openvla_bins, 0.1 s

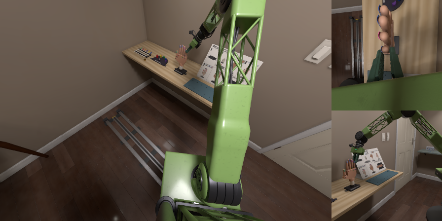R 187 -523 989, -46 26 84, 51 -70 50, 16. Base. Camera 725, 0 -58 -82

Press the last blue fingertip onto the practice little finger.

128 128 128 128 128 128 75 128 128 128
